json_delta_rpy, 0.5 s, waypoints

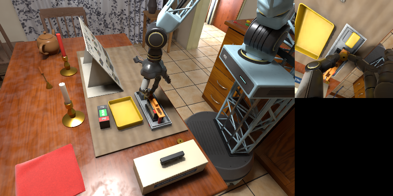R 585 115 105, 0 0 -100, -65 -76 0, 21, tips 0 -24 175, 30 119 161, 0 21 177, -30 119 162. Camera 681 741 648, -10 -72 -68, -100 7 7

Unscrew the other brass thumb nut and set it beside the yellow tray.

{"arm": {"position": {"x": -0.1, "y": -0.1, "z": 0.8}, "rotation": {"roll": -0.1, "pitch": 0.0, "yaw": 15.9}, "grip": 0.04, "thumb": {"thumb_x": 0.0, "thumb_y": 11.4, "thumb_z": -4.4}, "index": {"index_x": 0.0, "index_y": -15.1, "index_z": 10.2}, "middle": {"middle_x": 0.0, "middle_y": -19.1, "middle_z": -7.8}, "ring": {"ring_x": 0.0, "ring_y": -13.1, "ring_z": 9.3}}}
